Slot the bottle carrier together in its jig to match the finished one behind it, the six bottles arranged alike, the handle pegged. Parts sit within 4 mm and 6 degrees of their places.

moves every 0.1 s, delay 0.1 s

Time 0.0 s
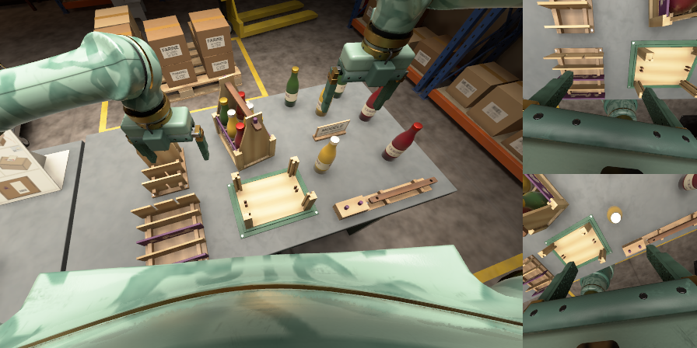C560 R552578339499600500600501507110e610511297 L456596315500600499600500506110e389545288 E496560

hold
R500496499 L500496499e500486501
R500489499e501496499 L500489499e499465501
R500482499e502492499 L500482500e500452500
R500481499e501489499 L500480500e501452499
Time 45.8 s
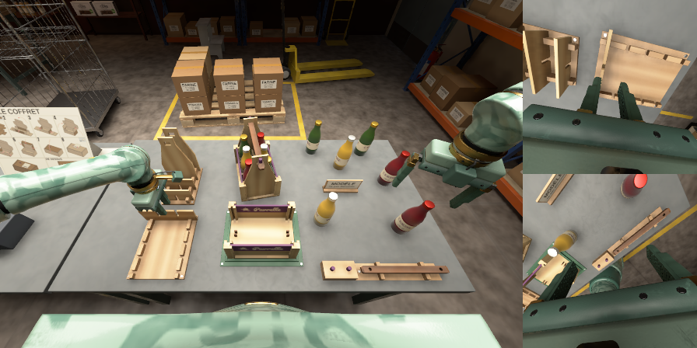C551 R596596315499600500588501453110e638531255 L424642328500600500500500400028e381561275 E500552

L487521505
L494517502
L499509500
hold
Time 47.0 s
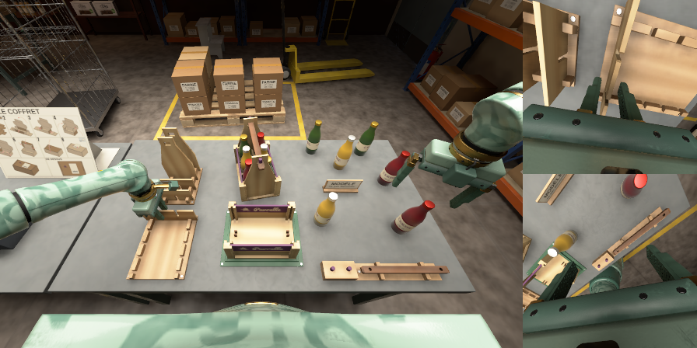C551 R596596315500600500588501453110e638531255 L417658331501600499501499400028e385568276 E500552

hold
L500500500500500500472
hold
hold
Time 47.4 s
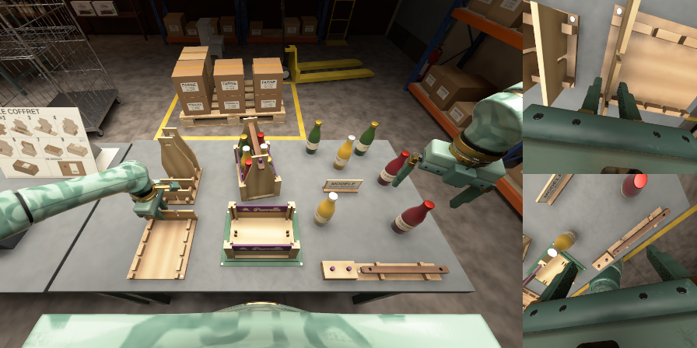C551 R596596315499600500588501453110e638531255 L417659331500600499501499400026e385568276 E500552

hold
hold
hold
L500491499
L500482499
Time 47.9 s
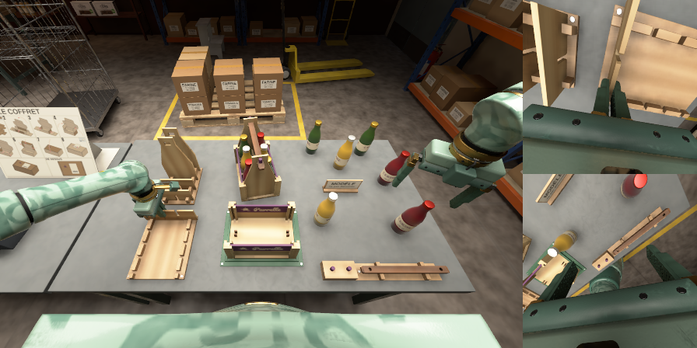C551 R596596315500600500588501453110e638531255 L417659331500600499501499400005e385568276 E500552

L503473499
L509469498
L520473496
L530480495
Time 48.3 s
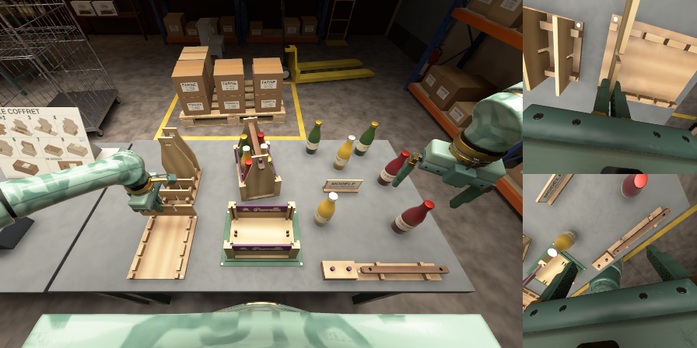C551 R596596315500600500588501453110e638531255 L418649330500600500501500400005e382564275 E500552

L541488493
L548494491
L552497491
L552499491
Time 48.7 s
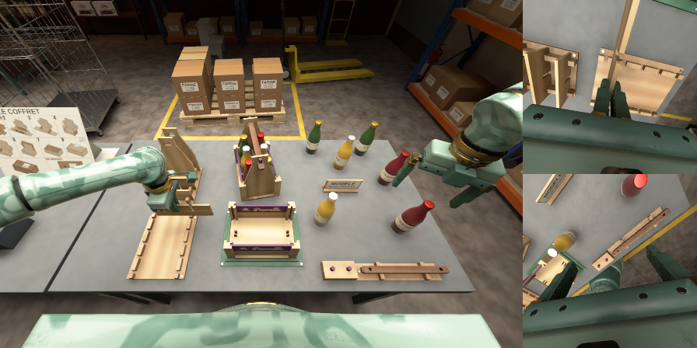C551 R596596315500600500588501453110e638531255 L437643327500600499501499400005e386564280 E500552

L551499491
L552500490
L552500490
L552500490
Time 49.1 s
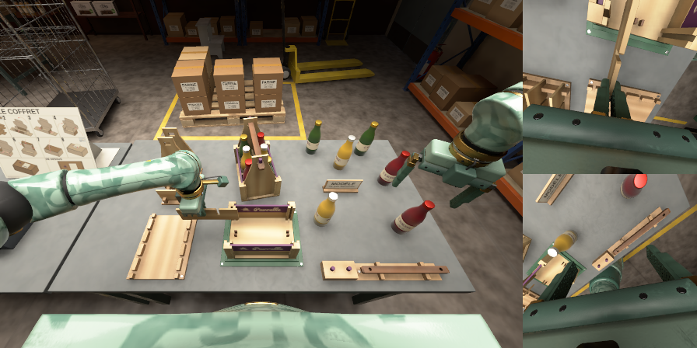C551 R596596315500600500588500453110e638531255 L459642323500600499501499400005e396568288 E500552

L552499490
L551499491
L551501491
L549503491
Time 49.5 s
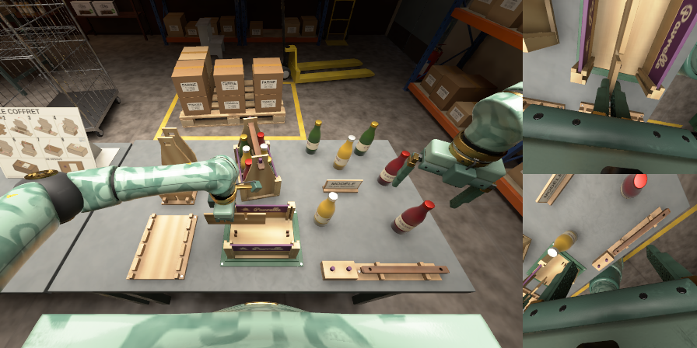C551 R596596315500600500588501453110e638531255 L481643319500600499501499400005e412572296 E500552

L542508492
L533513493
L520516496
L509515498
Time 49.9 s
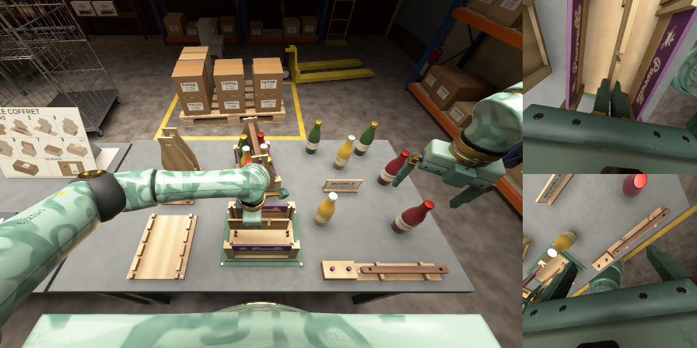C551 R596596315500600500588501453110e638531255 L498647316500600499500499400005e428576299 E500552

L502508499
hold
L500500500
hold
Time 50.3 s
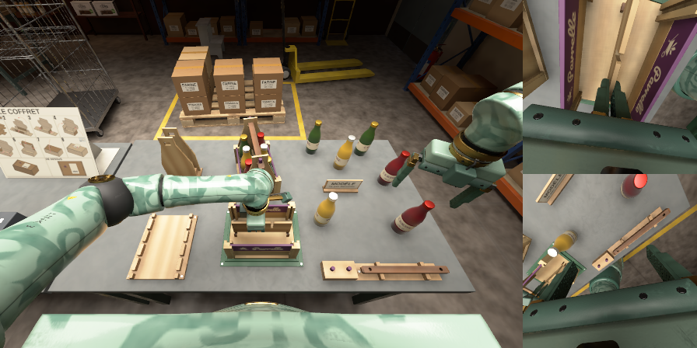C551 R596596315500600500588501453110e638531255 L499650316500600500500500400005e431578298 E500552

hold
L499501499
L499503498500500499500
L499504499
L499503500
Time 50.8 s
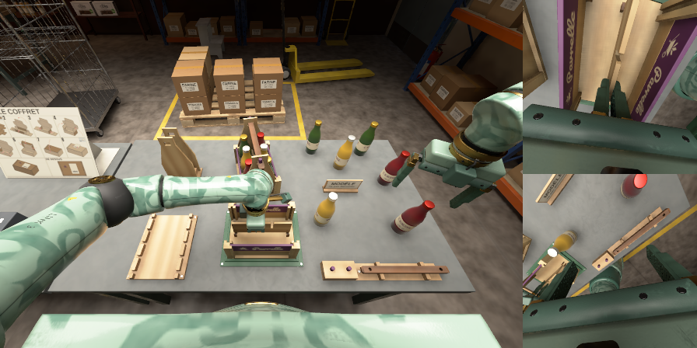C551 R596596315499600500588501453110e638531255 L499651316500600499500499400005e431578298 E500552

L500503500
L500504500500500501500
hold
hold
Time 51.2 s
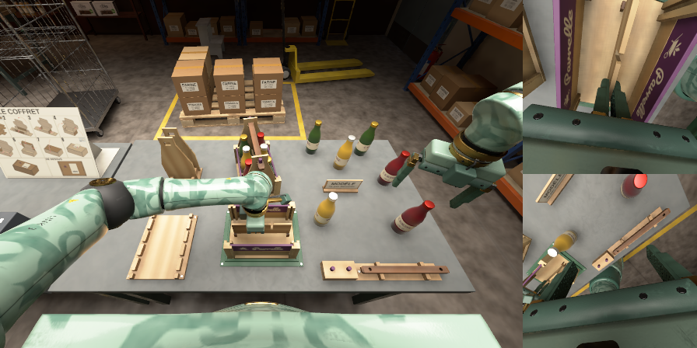C551 R596596315499600500588501453110e638531255 L499652316501600499500499400005e431579297 E500552

hold
L500504500
L500508500
L500510499
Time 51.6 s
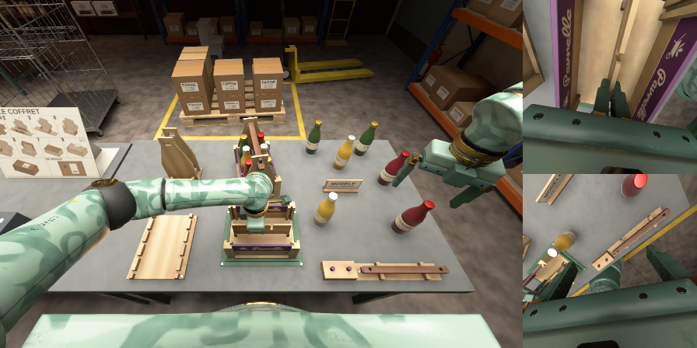C551 R596596315499600500588501453110e638531255 L499654316500600499500499400005e431580297 E500552

L500508499
L500504500
L500501500
hold
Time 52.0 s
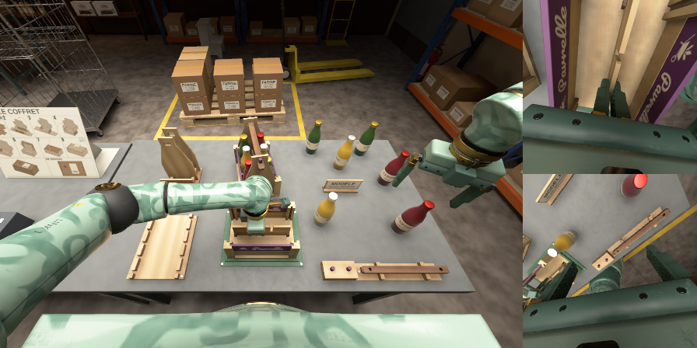C551 R596596315499600500588501453110e638531255 L499657316500600499500499400005e432581296 E500552

hold
L500500500500500501515
hold
hold
hold
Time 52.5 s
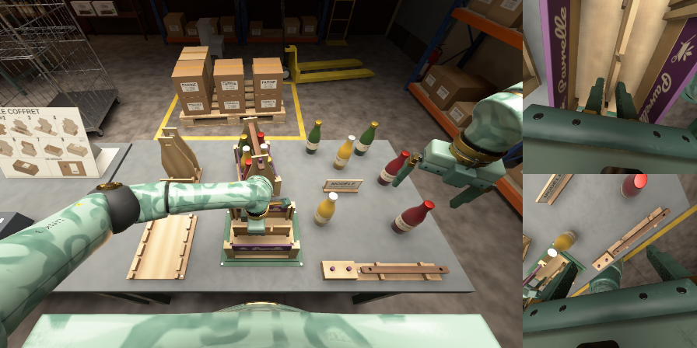C551 R596596315499600500588501453110e638531255 L499657316499600499500499400020e433581296 E500552

hold
hold
L498491499500500500508
L495483499
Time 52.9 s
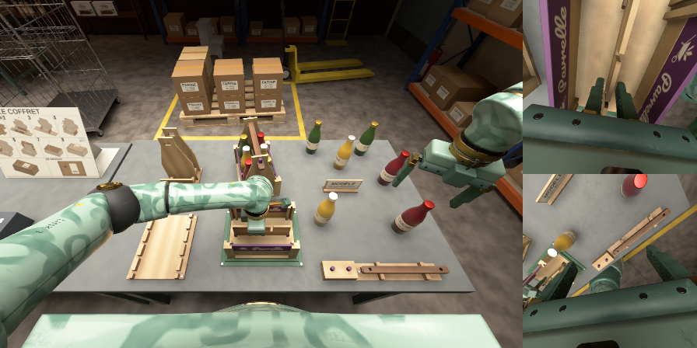C551 R596596315499600500588501453110e638531255 L499657316499600499500499400020e433581296 E500552

L486478498
L476478497
L462483498
L451489500
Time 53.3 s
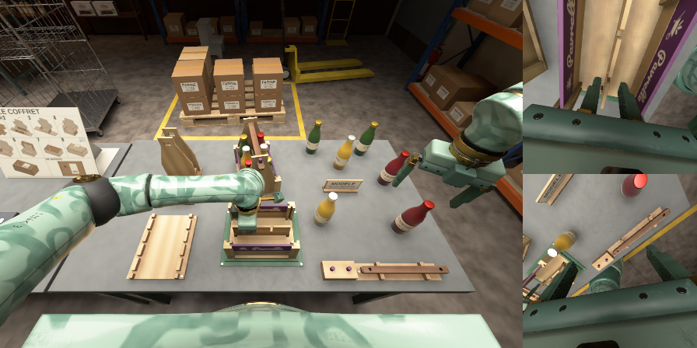C551 R596596315499600500588501453110e638531255 L491648315500600500500500400028e425577297 E500552

L447495504
L446498508
L447500511
L448500515500500500500
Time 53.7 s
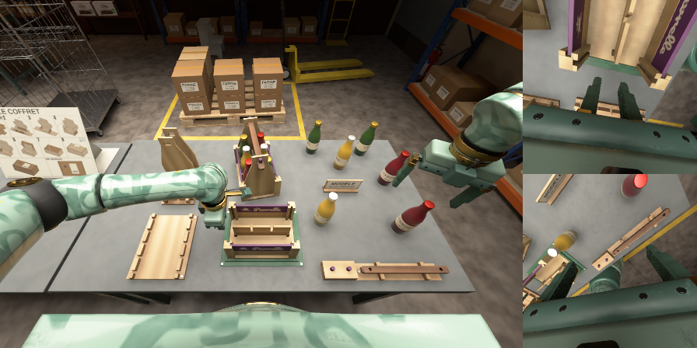C551 R596596315499600500588501453110e638531255 L469646317500600499500499400028e406572292 E500552

L449500518
L449500520
L449500521
L449500520
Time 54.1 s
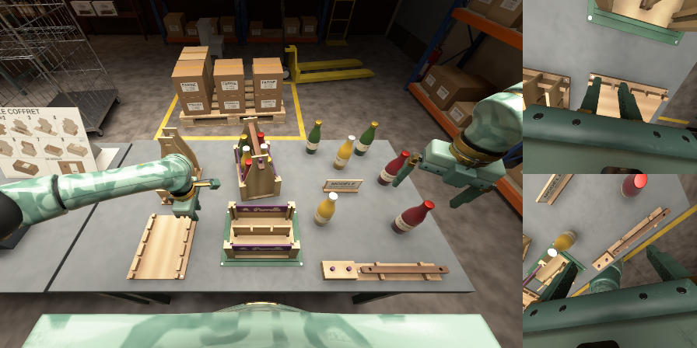C551 R596596315499600500588501453110e638531255 L447646325500600499500499400028e394568285 E500552

L449500519
L449500518
L453502516501500500500
L459505513
